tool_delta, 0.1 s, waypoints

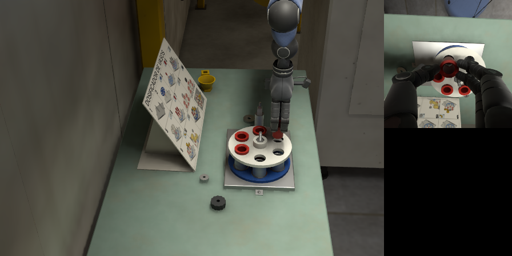R 240 1031 1400, 0 100 -1, -11 -1 -99, 35, tips 0 -29 175, 15 29 177, -15 28 177. Base. Camera 2009, -2 60 80, 100 3 0

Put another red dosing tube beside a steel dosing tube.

R501500505500500500485t500524491i500480494m500480494 B500500500
